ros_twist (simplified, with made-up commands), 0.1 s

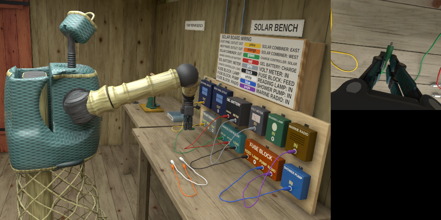R 774 63 110, 5 -2 -100, -25 -97 1, 14. Base. Camera -95 -1675 726, 36 90 -26, 93 -36 5

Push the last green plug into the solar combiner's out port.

twist: {linear: {x: 0.214, y: -0.028, z: -0.041}, angular: {x: 0.00, y: 0.02, z: 0.46}}
gripper: {position: 0.000}
cmd_vel: {linear: {x: 0.000, y: 0.000}, angular: {z: 0.00}}
